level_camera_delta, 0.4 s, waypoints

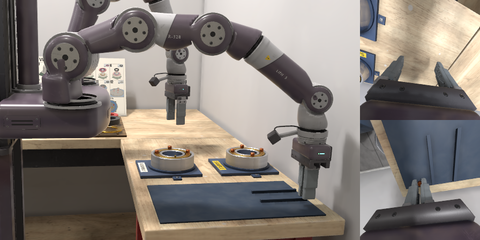R 310 351 964, 1 100 0, -19 0 98, 11. L -6 283 1465, 1 100 0, -38 0 93, 81. Base. Camera 390, 1 19 98, 100 -4 0

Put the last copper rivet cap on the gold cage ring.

R445453538501499500490 L499500501500500500500 B500500500
